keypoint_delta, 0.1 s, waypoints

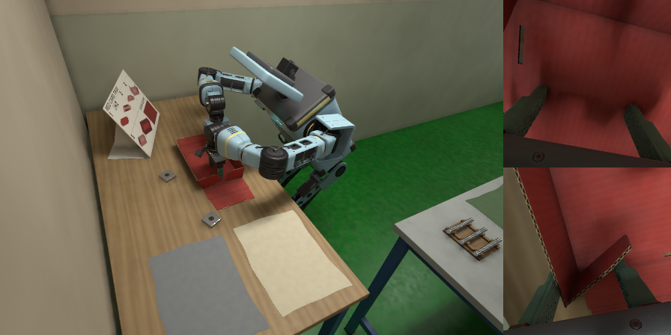R -119 838 1219, 0 100 -1, -88 0 -47, 59. L -108 873 1036, 0 100 0, -47 0 88, 91. Base. Camera 1688, 4 63 77, 100 -6 0

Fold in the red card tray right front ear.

R487490526494500501503500504 L499511500500501504504499496 B500499500
